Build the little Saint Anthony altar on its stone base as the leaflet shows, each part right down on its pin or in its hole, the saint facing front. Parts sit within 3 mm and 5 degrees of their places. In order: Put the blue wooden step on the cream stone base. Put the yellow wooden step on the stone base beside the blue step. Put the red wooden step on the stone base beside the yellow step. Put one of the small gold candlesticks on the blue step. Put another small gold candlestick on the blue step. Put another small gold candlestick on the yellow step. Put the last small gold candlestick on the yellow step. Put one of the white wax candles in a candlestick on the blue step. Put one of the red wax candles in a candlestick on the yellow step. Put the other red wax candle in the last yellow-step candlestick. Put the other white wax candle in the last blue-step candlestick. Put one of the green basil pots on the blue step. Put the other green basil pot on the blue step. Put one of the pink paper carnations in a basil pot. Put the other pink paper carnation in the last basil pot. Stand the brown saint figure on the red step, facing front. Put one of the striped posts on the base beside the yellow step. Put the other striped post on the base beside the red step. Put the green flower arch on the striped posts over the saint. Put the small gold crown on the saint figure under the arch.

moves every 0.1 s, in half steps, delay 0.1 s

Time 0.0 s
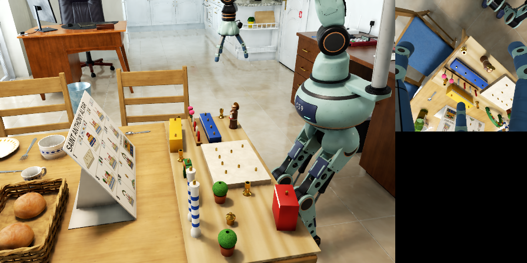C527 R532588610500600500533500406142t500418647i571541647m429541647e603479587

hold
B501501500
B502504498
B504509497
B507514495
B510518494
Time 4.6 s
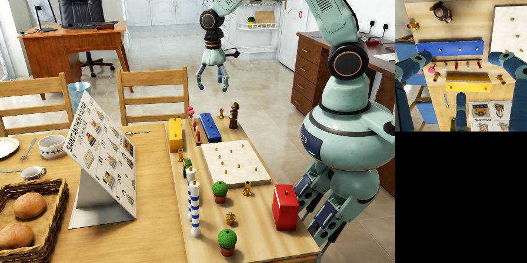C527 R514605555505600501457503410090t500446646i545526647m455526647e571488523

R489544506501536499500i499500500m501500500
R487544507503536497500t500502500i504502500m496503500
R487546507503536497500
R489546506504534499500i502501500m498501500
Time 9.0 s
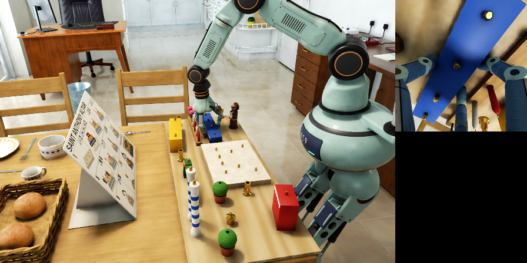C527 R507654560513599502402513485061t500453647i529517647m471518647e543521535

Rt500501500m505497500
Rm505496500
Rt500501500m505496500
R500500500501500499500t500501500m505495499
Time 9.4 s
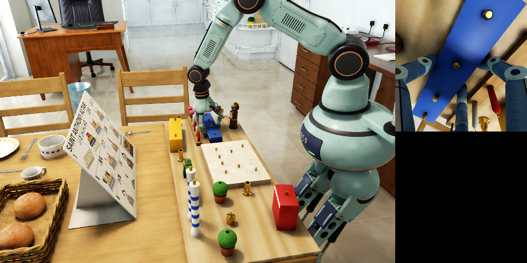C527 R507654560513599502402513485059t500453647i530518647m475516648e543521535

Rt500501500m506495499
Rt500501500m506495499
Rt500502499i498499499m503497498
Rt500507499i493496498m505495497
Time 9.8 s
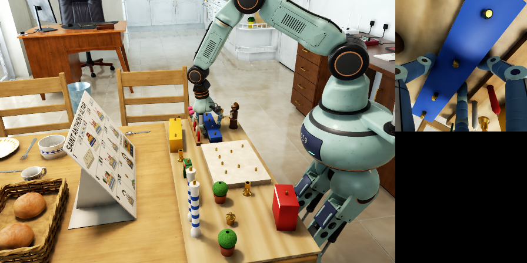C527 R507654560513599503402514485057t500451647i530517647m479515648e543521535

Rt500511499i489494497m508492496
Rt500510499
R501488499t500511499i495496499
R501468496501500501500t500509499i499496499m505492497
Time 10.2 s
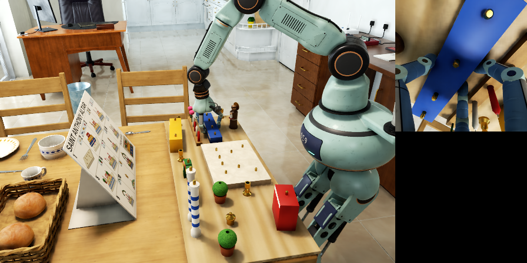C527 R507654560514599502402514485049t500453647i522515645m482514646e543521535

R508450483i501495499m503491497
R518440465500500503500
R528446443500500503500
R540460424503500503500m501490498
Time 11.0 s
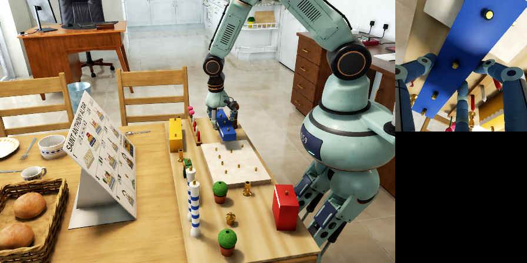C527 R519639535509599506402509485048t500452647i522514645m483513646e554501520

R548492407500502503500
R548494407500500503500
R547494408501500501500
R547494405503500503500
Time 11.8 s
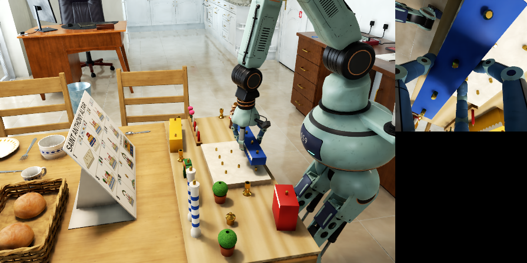C527 R538639495503600509401505485049t500451647i523514645m482512646e563493497

R508526486500500500500
R503514497
hold
R500498500
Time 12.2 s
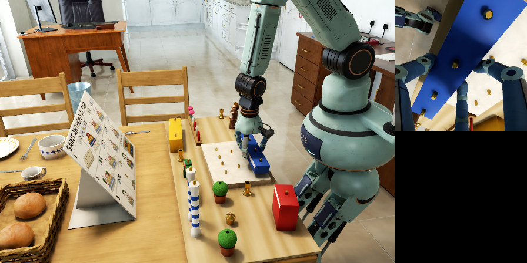C527 R539643493503600509401505486049t500451647i523513645m482512646e559496494

Rt500511498i502495499m500492498
R494502500499500496500
R487510499494496489500
R487514499493496487500
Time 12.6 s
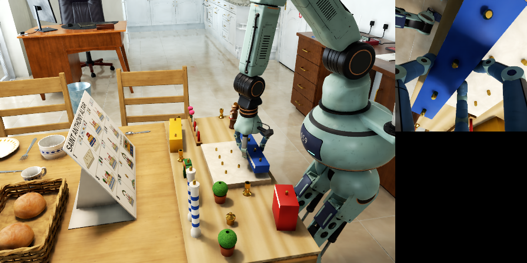C527 R539644492506600508401507485049t500451647i523513645m482512645e559497494

R493516499494498492500
R499516499
R500516500
R500514500
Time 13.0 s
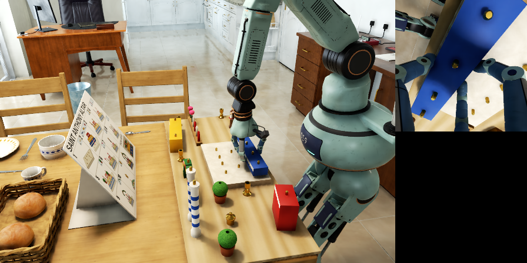C527 R538647492511599504402511483049t500451646i524513644m482512645e555501495

hold
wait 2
Rt500506499i500498500m500496499
Rt500499500i500499500m500499500
Rt500498500i502501500m498501500
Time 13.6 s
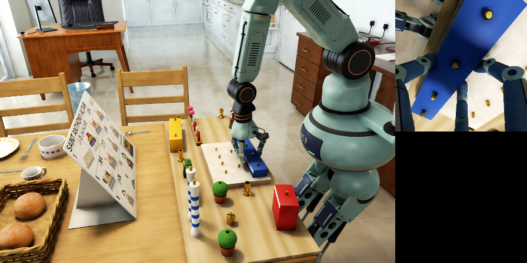C527 R538649492511599504402511483050t500451646i524514645m482512645e553502494

Rt500496500i504502500m496502500
Rt500491500i516509501m484508500
R500500500t500490500i519511501m473514500
Rt500496500i515508501m479511501
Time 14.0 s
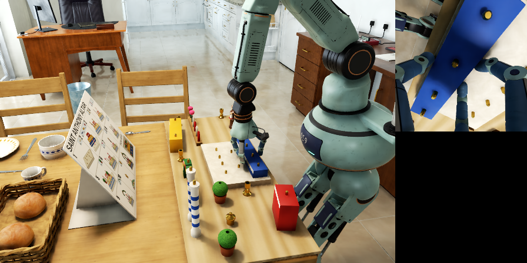C527 R538648492511599504402511483061t500446646i529517645m477515646e553502494

Rt500503500m488506500
Rt500508500i503502501
Rt500507500m499500500
hold
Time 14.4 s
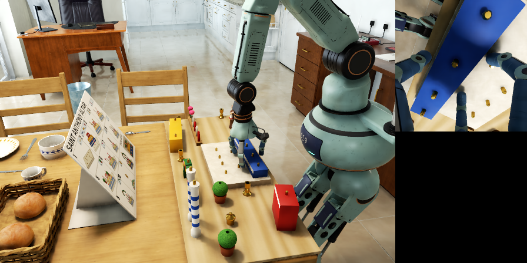C527 R537648492511599504402511483088t500444646i544525646m456526646e553502494

Rt500502500
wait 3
R500498500
R500488500
R500472500
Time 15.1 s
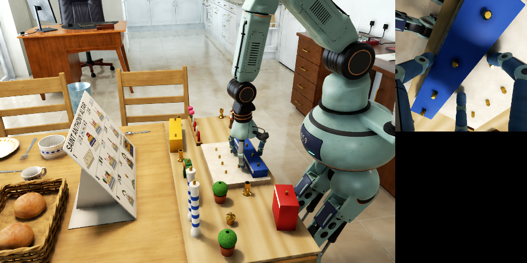C527 R538648492511599504402511483087t500449646i544526647m456526646e553502494

R499456501
R497446503
R487446510501502501500
R469452523500502503500
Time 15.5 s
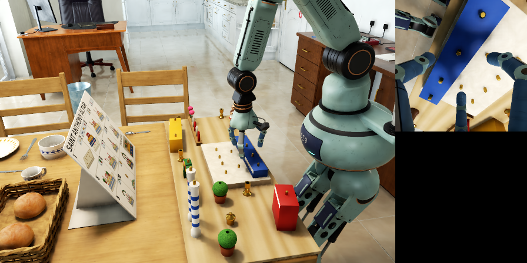C527 R537638493510599504402511483086t500449646i544526647m456526646e560495496

R448464538499502501500
R431476550499504501500
R419486558499504504500
R418492559
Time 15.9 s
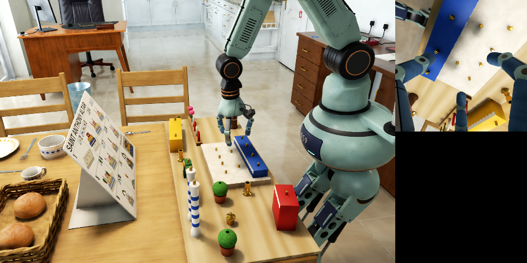C527 R524631502508600503401509486086t500449646i544526647m456526646e563492502

R418492559500504506500
R418492559
R419492561500504506500
R421494559
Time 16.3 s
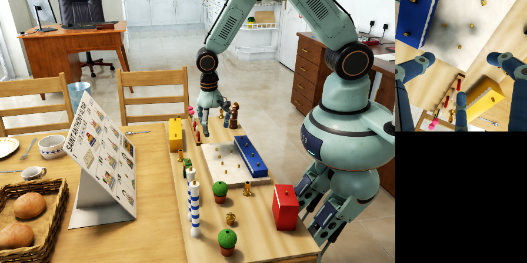C527 R507629515506600502401506488086t500449646i544526647m456526646e557497508

R418494559499504504500
R418494559499504504500
R419494561500504506500
R418494559500504506500
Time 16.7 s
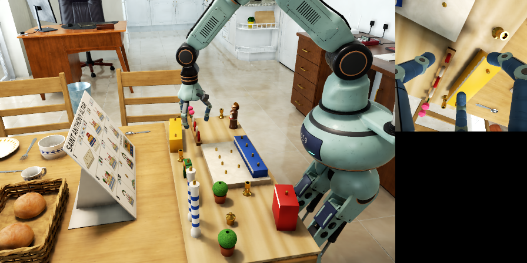C527 R489628529503600501400503491086t500449646i544526647m456526646e550504515

R424502554
R432514551499502504500
R448524538
R469532523500502503500
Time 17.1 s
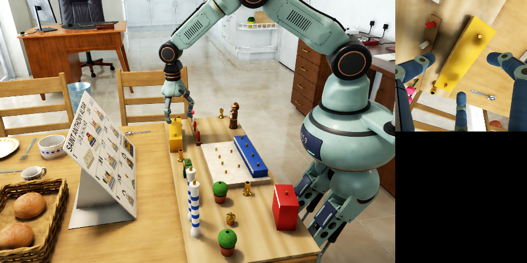C527 R473629540501600500400501493086t500449646i544526647m456526646e543515522

R486528508500502503500
hold
hold
hold
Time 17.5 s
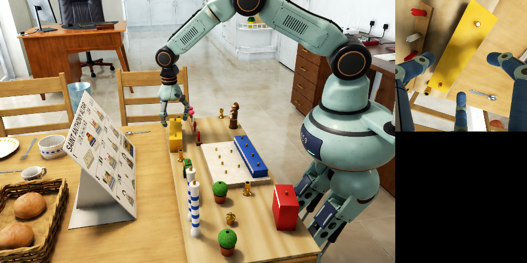C527 R470633542500600500400500494086t500449646i544526647m456526646e539521524

R499520501501500501500
R497542503
R497552503
R499552501
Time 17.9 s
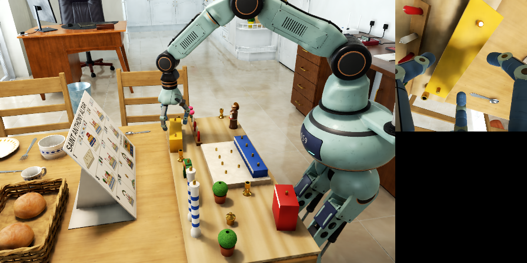C527 R470639543499600500400499494086t500449646i544526647m456526646e538523524

R501542501
R500526500
R500512500
hold
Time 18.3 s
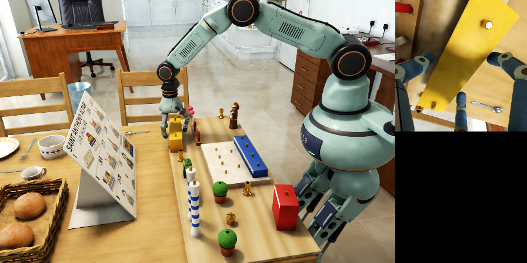C527 R470647543499600500400499494086t500449646i544526647m456526646e536529525

hold
R500500500
Rt500505500i496497500m504497500
hold
Rt500505500i496498500m504497500
Rt500505500i496498500m504497500
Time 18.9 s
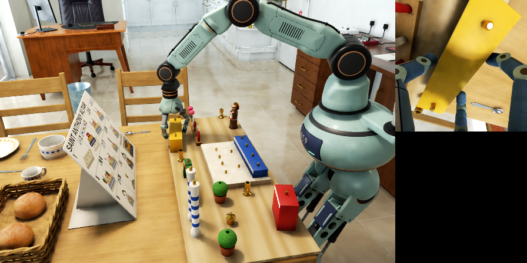C527 R470647543499600500400499494080t500452647i542524647m459524646e535529525

Rt500505500i496498500m504498500
Rt500499500i495497500m504498500
Rt500499500i496497500m504498500
Ri495497500m504498500
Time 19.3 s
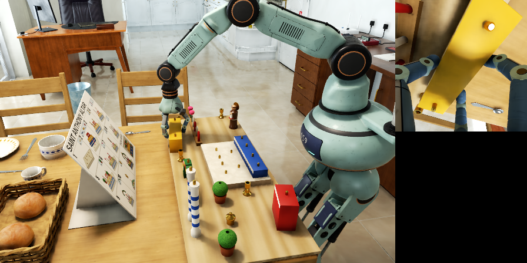C527 R470647543499600500400499494071t500456647i537521647m463521646e535529525

Ri495497500m504498500
Ri495497500m504498500
Ri495497500m504497500
Ri495497500m499500500
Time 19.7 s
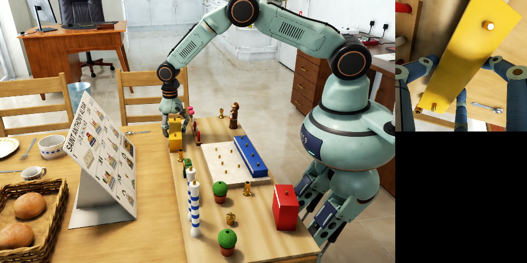C527 R470647543499600500400499494066t500455647i533519647m467520647e535529525

Ri495496499
Ri495496499
Ri495496499
Rt500504499m504497499
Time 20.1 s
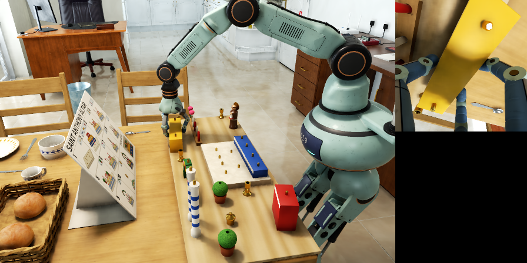C527 R470647543499600500400499494063t500454647i528518647m466520647e535529525

Rt500508499i494495497m509495498
Rt500510498i492493496m511494497
R500496500i493493497m507495498
R501476499t500511498m504494499
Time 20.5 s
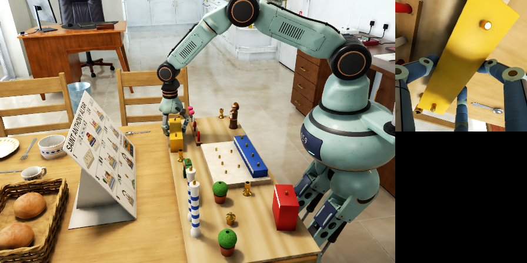C527 R470647543499600500400499494054t500455646i524517645m474518645e535529525

R506452494t500509499i496492499m501494500
R520434483500498500500
R535422470
R554430455500496500500i498491498m501494499
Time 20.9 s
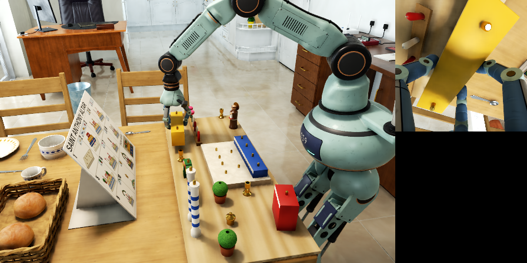C527 R473636540499600501400499493054t500455647i523516646m473516646e539522524

R569448442
R579466432499496499500i494494497m505496498
R582478429
R585488429500496497500
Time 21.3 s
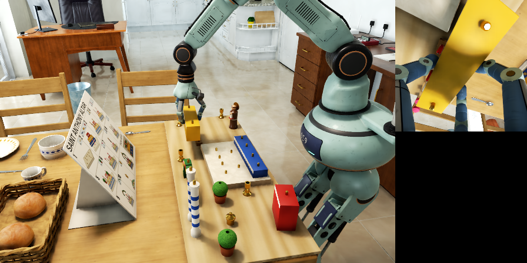C527 R488626527498600500400498490053t500454647i522516646m474516646e550505516

R585492429
R585494429499496499500
R581494431t500510498i497493498m502495499
R582500429497498497500
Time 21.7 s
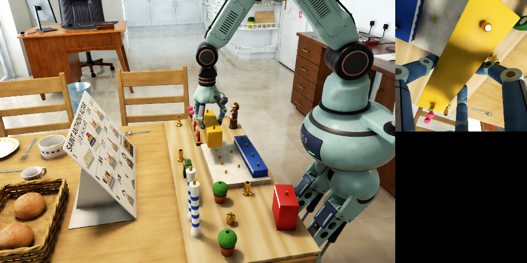C527 R504625513498600500401498488052t500455647i521516645m475516645e560495509

R581510431497496497500
R569528442
R552542456500498497500
R531544475500498497500i498492498
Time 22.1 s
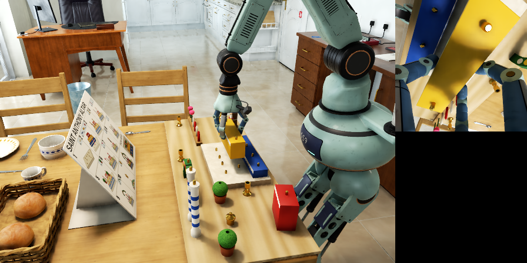C527 R522629497499600499401499486052t500455647i521516645m475516645e566490502

R514540489
R504524496
hold
Rm501494499
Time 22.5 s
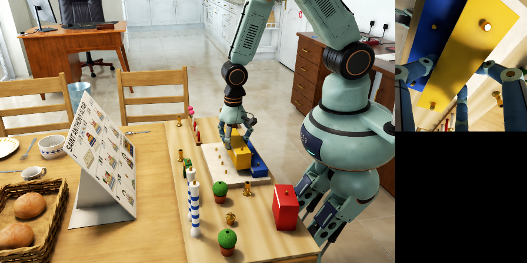C527 R525636495500600499401500485052t500455647i521516645m476516645e561494500

hold
hold
R500506500503500503500
R499514499504500504500
R497516497
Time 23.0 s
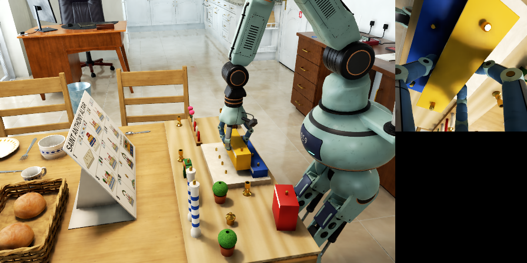C527 R525637495499600501401499485052t500454647i521516645m475516645e561494499

R499514499501500501500
R500512500
R500512500
R500506500i499492498m500495499
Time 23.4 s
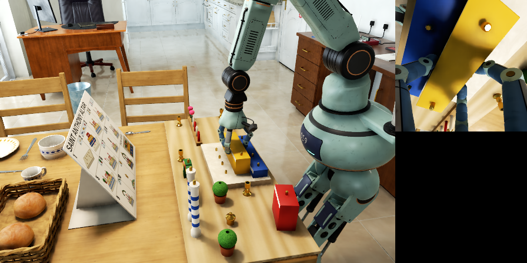C527 R525641494498600502401498485052t500454647i521516645m475516645e558497498

hold
hold
R500500500t500505500i499496500m500497500
Rt500501500i499500500m500500501
Rt500498500i502501500m498501500
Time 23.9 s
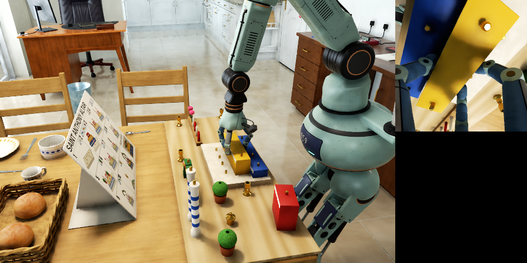C527 R525641494497600502401498485052t500454647i522515645m475516645e557497498

Rt500496500i504502500m496502500
Rt500490500i516507500m484508500
Ri520509501m484508501
Rt500498500i515506501m488506501
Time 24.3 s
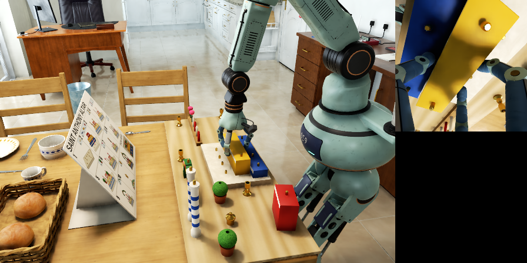C527 R525641494498600502401498485071t500446647i531520646m466521646e557497498

Rt500505499
Rt500507500
Rm499500500
Ri501500500
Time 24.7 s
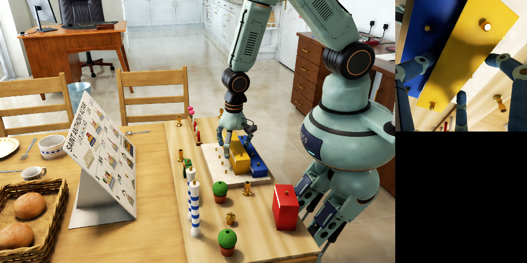C527 R525641494498600502401498485083t500449646i541525647m458525647e557497498

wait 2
R500498500
R500488500
R500470500
R501454499500502500500
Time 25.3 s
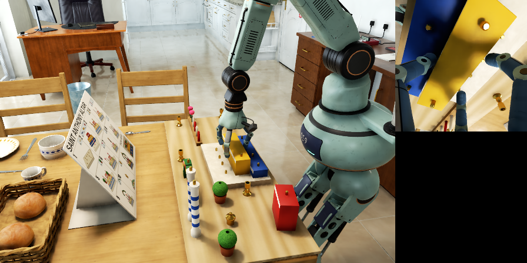C527 R525640494498600502401498485082t500451647i542524647m458525647e558497498

R501444496
R507444482500502500500
R517452460499504499500
R525464438499506499500
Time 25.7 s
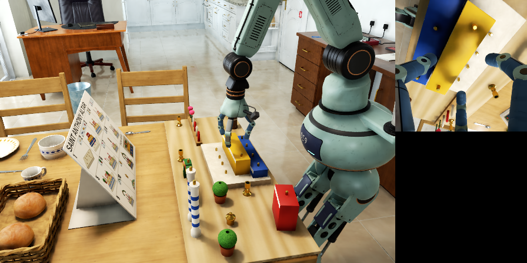C527 R526628492497600501401497487082t500451647i542524647m458525647e567489499

R531476418500508497500
R537484407500508497500
R538488402499508499500
R538492405499508499500
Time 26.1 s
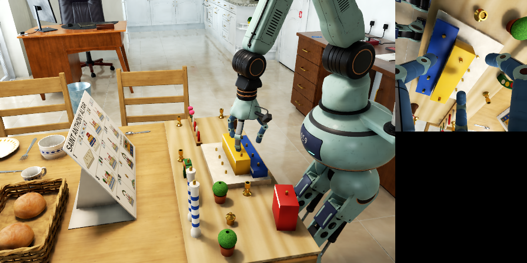C527 R533623473498600502400499492082t500451647i542524647m458525647e575486493

R537494404499508499500
R537492404497508500500
R538492405497508500500
R540494404499508499500
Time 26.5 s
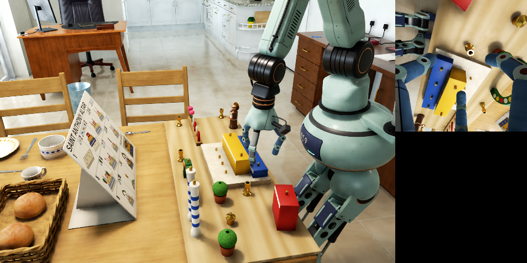C527 R541621452498600501400498499082t500451647i542524647m458525647e578486485

R538494402499508499500
R535500408497508497500
R532512419497508497500
R524524439
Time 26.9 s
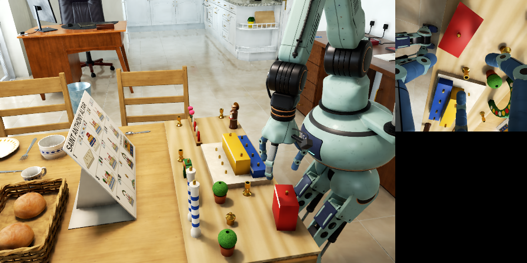C527 R549620431499600501400499505082t500451647i542524647m458525647e581488475

R513532465497504500500
R506528483
hold
R500502500500500500500
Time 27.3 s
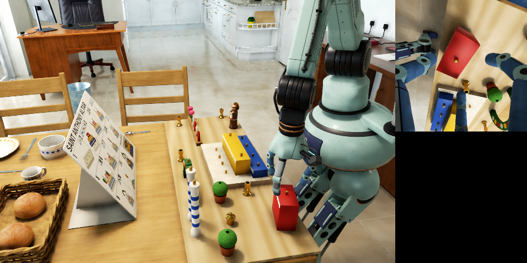C527 R552626424500600500400500508082t500451647i542524647m458525647e579492468

hold
hold
R499520501t500498500i502501500m498501500
R497540503
R496550501
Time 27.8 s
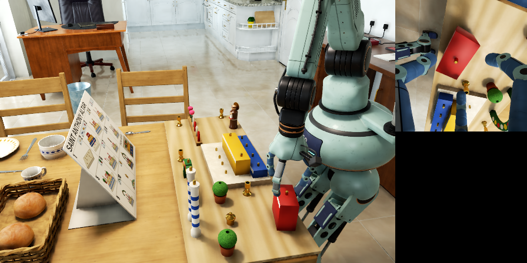C527 R552628424500600500400499508082t500451647i542525647m458525647e578494467

R497550500
R500540500
R501526501
R500512500
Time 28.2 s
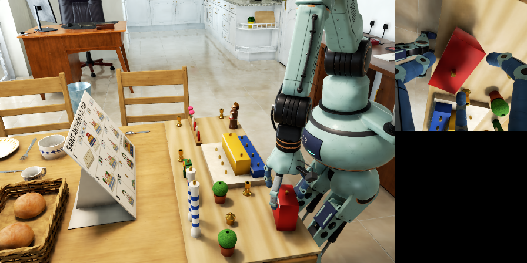C527 R551637425500600500400500508085t500449647i544525647m456526647e574500461

R500504500
hold
hold
Rt500505500i496497500m504497500
hold
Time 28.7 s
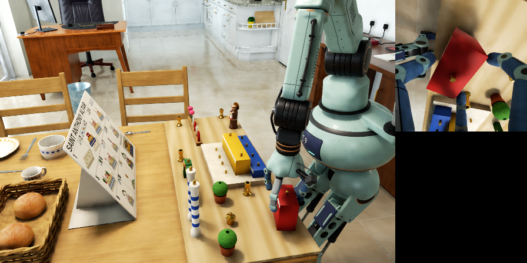C527 R551639425500600500400500508085t500449647i544525647m456526647e573500461

Rt500505500i496497500m504497500
Rt500505500i496498500m504498500
Rt500505500i495498500m504498500
Rt500500499i495498500m504498500
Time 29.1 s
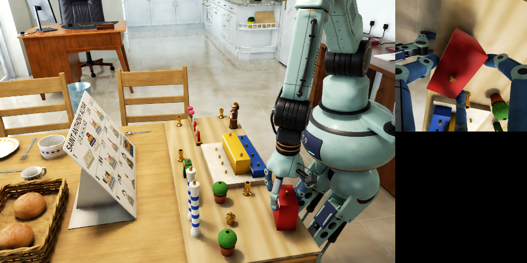C527 R551639425500600500400500508073t500456647i539522647m461522647e573500461

Rt500499500i495497500m504498500
Ri495497500m504497500
Ri495497500m504497500
Ri500499500m505497500
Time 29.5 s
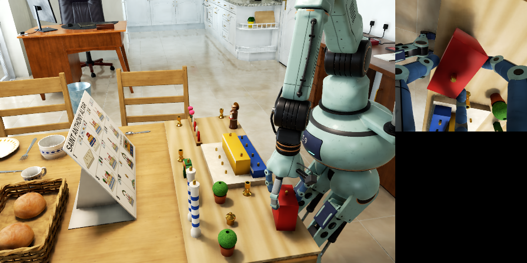C527 R551639425500600500400500508066t500455647i533520647m465520647e573500461

Rm505497500
Rm505497500
Rm505497500
Rt500503499i496498499m502498499
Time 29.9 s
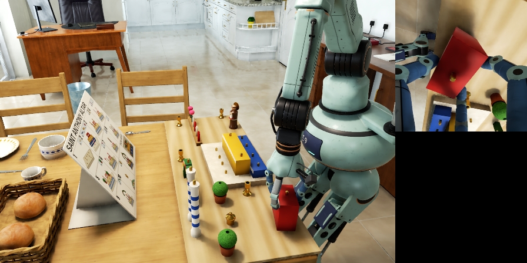C527 R551639425500600500400500508064t500455647i533519647m470518647e573500461

Rt500507499i492495498m505496498
Rt500510498i489493497m508494497
R500488500i492494498
R499466501500498500500t500511498i495494498m507493497
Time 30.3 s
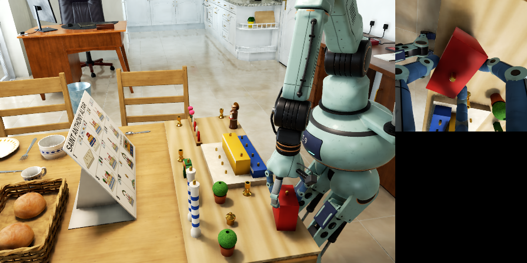C527 R551639425500600500400500508056t500456647i527518646m474518646e573500461

R487442504500496500500t500510499i498494499m504492498
R470426510500496500500
R446428517500496500500m502491498
R422440524500494500500
